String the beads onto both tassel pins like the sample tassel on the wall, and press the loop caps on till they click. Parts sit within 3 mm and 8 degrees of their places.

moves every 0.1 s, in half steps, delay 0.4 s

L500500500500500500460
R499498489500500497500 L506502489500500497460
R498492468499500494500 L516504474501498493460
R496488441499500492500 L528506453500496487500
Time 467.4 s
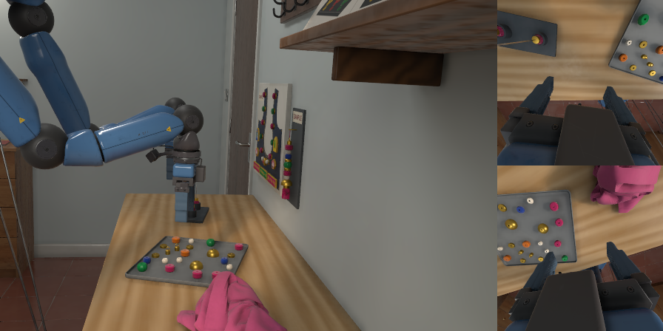C509 R462583537500600500496500400094e391539504 L438583659500600500496500400094e378548612

R496484419500500487500 L541508433499494482500
R495480404500500487500 L550512419500492477468
R496478397500500484500 L553514415499492476500
R496480397498500483500 L555514413499492476500
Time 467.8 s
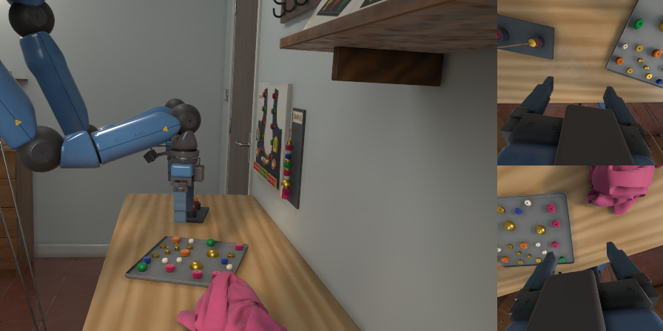C509 R462581528505600500496500400094e388542500 L443584652507600500498500400074e376549609

R496480397498500483500 L553514415500492474500
R497478398498500483500 L553516415500492474500
R497478398498500486500 L553516415502494476500
R495480401498500486500 L553514415503494474500
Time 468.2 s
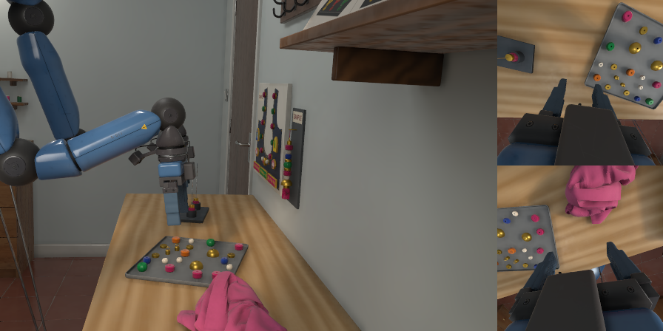C509 R461577508516599500496500400094e379548490 L453587635522598501503500400049e372552601

R495482404498500486500 L553514415503492474500
R497484421497502487500 L554514417502492476500
R498488445498502490500 L550512422500494477500
R498494470499500494500 L540510437502494481500
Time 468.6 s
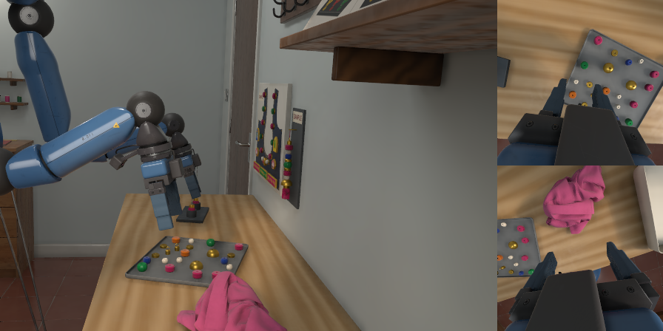C509 R460572483529596499496501400094e373551483 L466591614542591505510501400049e366554594

L529508457501496486500
L517506475502498491500
hold
L501500498
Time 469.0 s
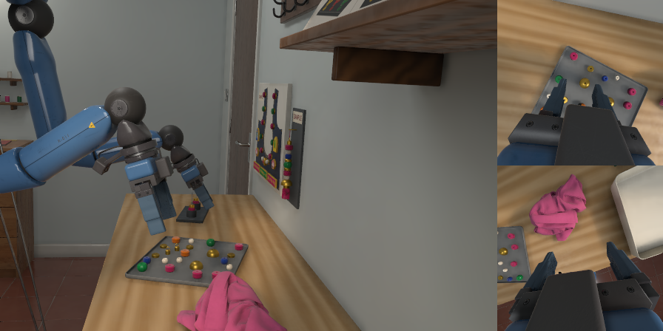C509 R460570473535594499496500400094e369552479 L476593599555583509515500401049e365554590

L500498500
hold
hold
R500500500 L500502500
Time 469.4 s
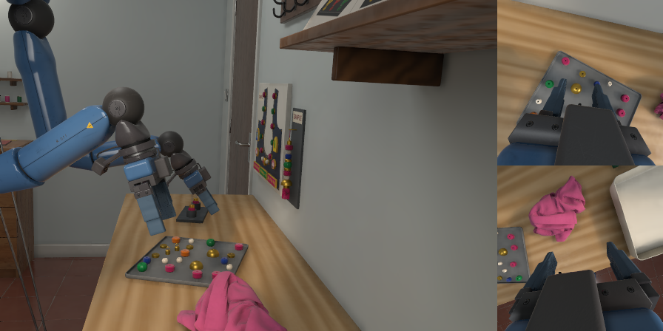C509 R460570473534594499496500400094e369552479 L478594597557582509516500401049e365554589

R500510500e500510500 L500510500e500510500
R500524500e500526500 L499524502e500526500
R500540500e500538500 L499538502e500538500
R500550500e497542500 L500550500e500542500
R500550500e496542499 L501552498e500542500
R500542500e500540500 L500542500e500540500
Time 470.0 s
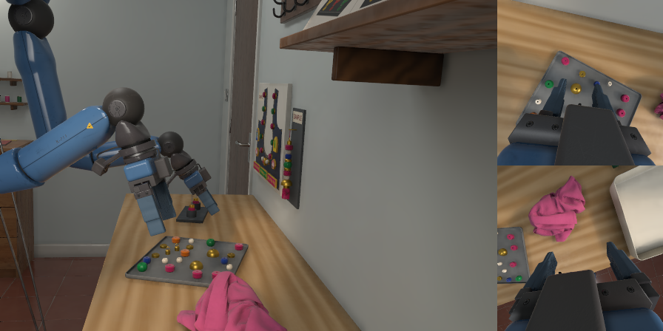C509 R460573473534594499496500400094e369554479 L478597597557582509516500401049e365556589

R500538500e500540500 L500536500e500540500
R498538499e500540500 L498538499e500540500
R498536499e500540500 L498538499e500540500
R500532500e503540500 L500532500e500540500
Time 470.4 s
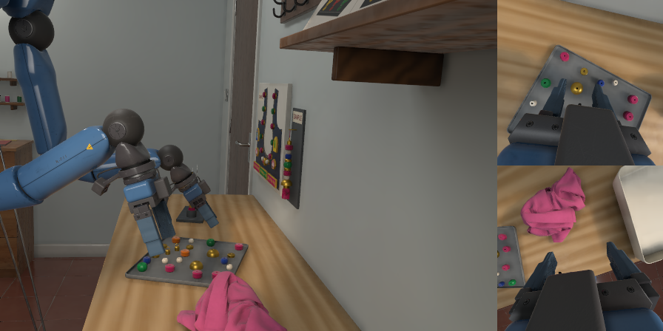C509 R460582473534594499496500400094e368564479 L478606597557582509516500401049e365566589

R500520500e507532501 L500520500e502534501
hold
hold
hold
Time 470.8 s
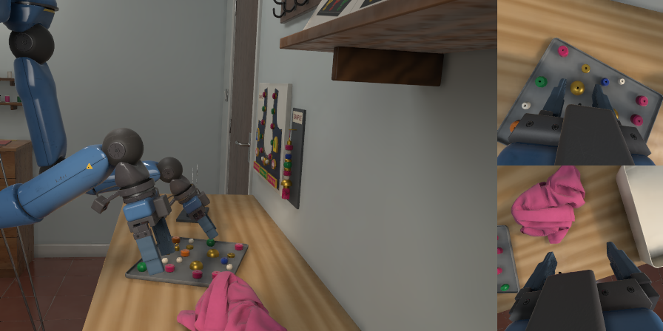C509 R460591473534594499496500400094e369572479 L478615597557582509515500401049e365574589

hold
hold
L509514502
L516528503497500500500
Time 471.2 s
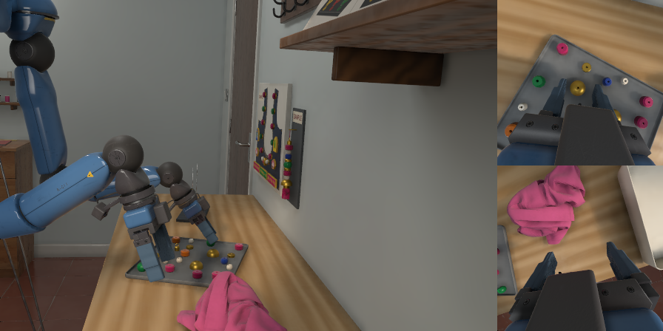C509 R460592473534594499496500400094e369574479 L478616597557582509515500401049e365576589

L514536501
L506540502
L502534501
L500522500500500500460
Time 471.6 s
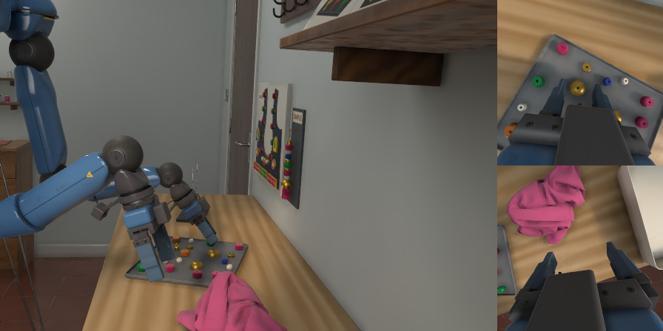C509 R460592473534594499496500400094e369574479 L479618597557582509515500401049e366576590

L500510500500500500460
L500504500500500500460
L500502500500500500460
L500502500500500500490
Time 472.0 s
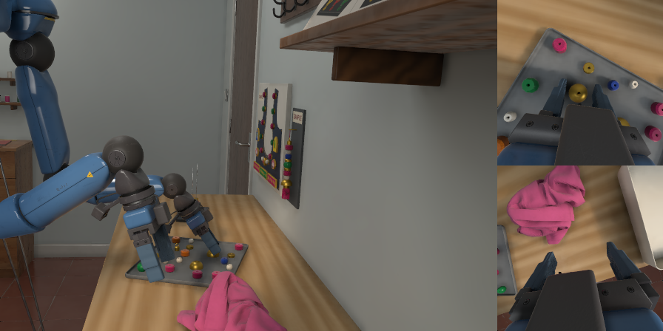C509 R460592473534594499496500400094e369574479 L480626597557582508516499401049e367576590

L498502499500500500490
L498500499500500500490
hold
hold
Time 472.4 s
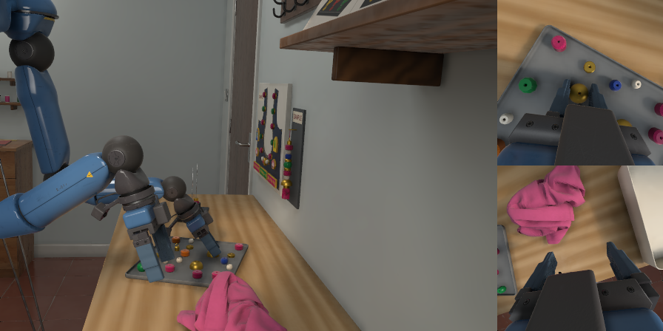C509 R460592473534594499496500400094e369574479 L480627597557582508516499401036e367576590

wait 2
L500482500
L499460504
L495440516
L486428533
L476430555500498500500
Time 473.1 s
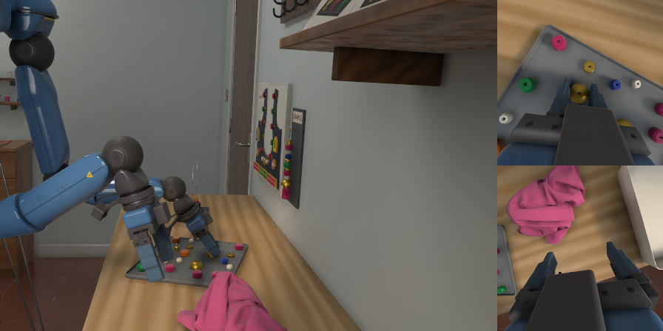C509 R460592473534594499496500400094e369574479 L480626597557582508516499401036e367576590

L470442573
L468448582500496500500
L468448585
L468448582502496501500
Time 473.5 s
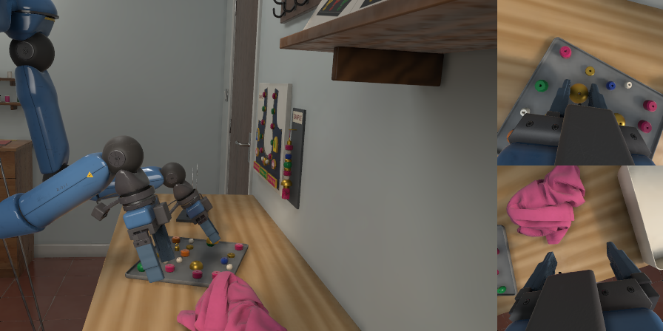C509 R460592473534594499496500400094e369574479 L477611604557582508516499401036e366576591

L468446582
L468446582500496500500
L466448583500496500500
L466448583500496500500
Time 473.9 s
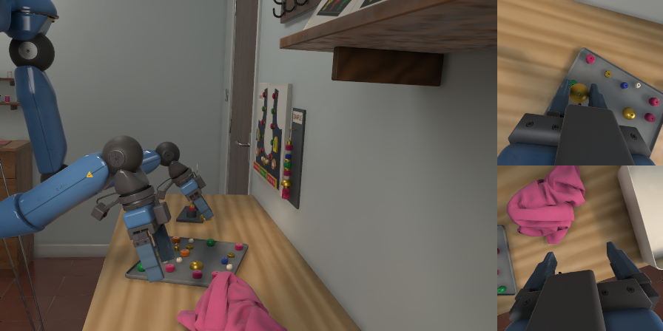C509 R460592473534594499496500400094e369574479 L471601620556582509518499402036e364576594

L468446582500496500500
L468448582502496501500
L468448582
L466450583500496500500
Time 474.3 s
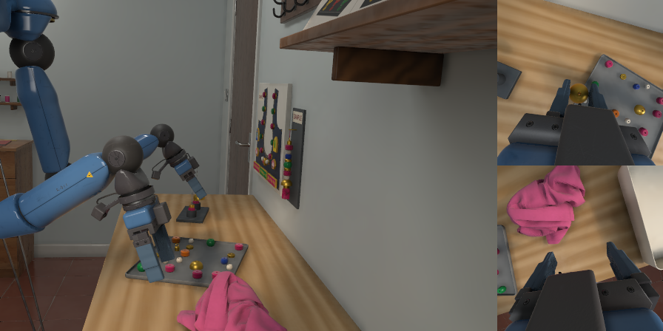C509 R460592473534594499496500400094e369574479 L463588640556582511521499402036e367575599

L465454585
L465468585
L467482579502498501500
L474494561
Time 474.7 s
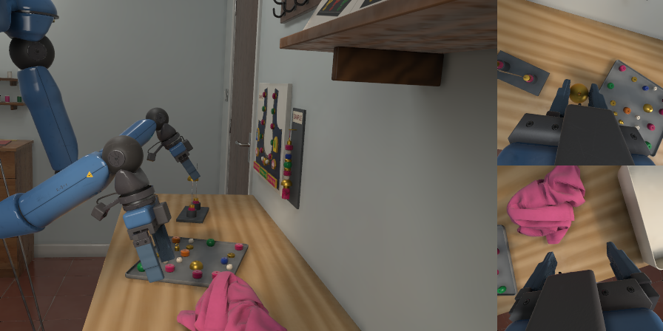C509 R460592473534594499496500400094e369574479 L456578656556582512522499403036e372573608

L482500542500498500500
R500500500 L492502519
L499500504
L500498500
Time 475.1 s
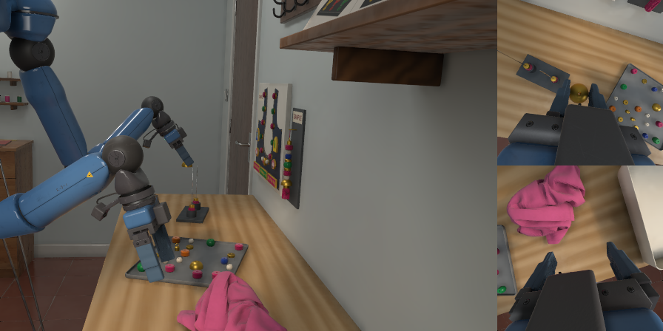C509 R460592473534594499496500400094e369574479 L448572675555582513524500403036e373570618

hold
hold
hold
L507502516
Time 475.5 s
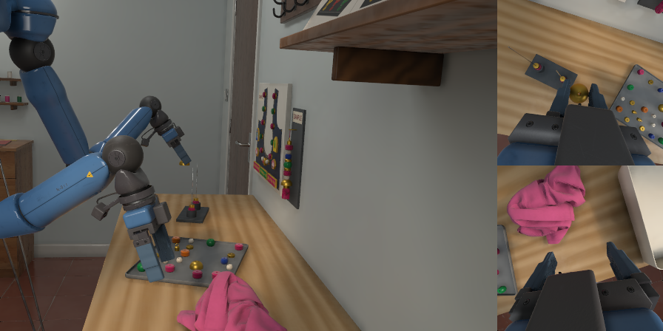C509 R460592473534594499496500400094e369574479 L447572678555582514525499403036e373569619

L514504534
L518504548
L521506553
L521506550
L516508541
